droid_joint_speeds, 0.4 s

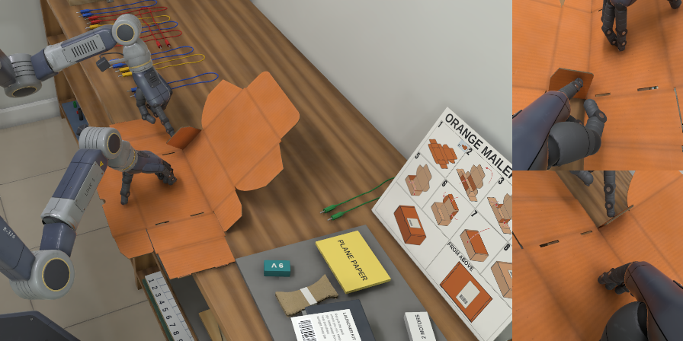R joints 0 36 -59 88 16 -73 26, 449 108 818, 0 -1 -100, 79 61 -1, 96, tips 15 -12 123, 21 106 124, 4 106 126, -13 107 122, -28 104 102. L joints 61 47 -56 86 58 -94 -43, 474 327 860, -14 16 -98, -65 73 22, 0, tips 37 -81 84, 27 -145 95, 5 -40 64, -10 -38 59, -22 -37 55. Torso joints 555. Base. Camera 451 -1116 1925, 16 74 -65, 98 -18 4

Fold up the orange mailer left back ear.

[0.00, 0.00, 0.00, 0.00, 0.00, 0.00, 0.00, 0.00, 0.000, 0.000, 0.000, 0.000, 0.000, 0.000, 0.000, 0.003, -0.001, 0.000, 0.000, 0.000, 0.000, 0.000, 0.000, -0.33, 0.09, -0.05, -0.19, -0.10, 0.15, 0.28, 1.00, 0.000, 0.000, 0.000, 0.003, -0.006, -0.009, 0.000, 0.000, 0.000, 0.000, 0.000, 0.000, 0.000, 0.000, 0.000, 0.002, 0.000, 0.000, 0.000]
